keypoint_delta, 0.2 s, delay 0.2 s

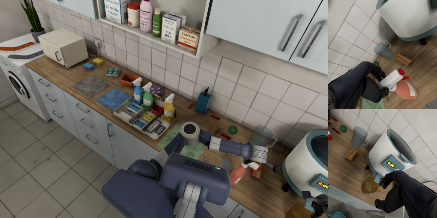R 702 884 325, 5 100 -6, 64 1 77, 38, tips 15 21 125, 24 73 125, 7 73 126, -10 40 66, -22 39 60. L 502 922 591, -13 98 11, -64 0 -76, 19, tips 15 -29 124, 24 -62 125, 6 -62 125, -11 -43 56, -22 -42 51. Base. Camera 1197, 5 70 72, 100 -7 0

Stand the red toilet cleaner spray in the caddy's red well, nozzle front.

R500500499498500497504500504t500499500m500500500r500500500l500500500 L459499534515500524506500490t502480493i498512496m500508497r500501500l500500500 B500500500
